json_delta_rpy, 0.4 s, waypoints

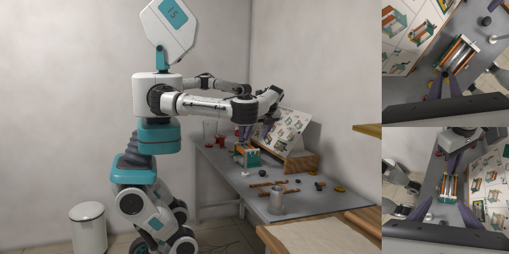R 488 -62 174, -5 55 -83, 99 10 0, 82. L 486 111 112, 0 0 -100, -60 -80 0, 19. Base. Camera 0 -1262 536, 15 96 -24, 99 -15 -1

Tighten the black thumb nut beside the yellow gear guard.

{"right": {"position": {"x": -0.2, "y": 0.0, "z": -0.2}}, "left": {"position": {"x": 0.0, "y": -0.1, "z": 1.0}, "rotation": {"roll": 0.0, "pitch": 0.0, "yaw": -48.1}, "grip": 0.00}}
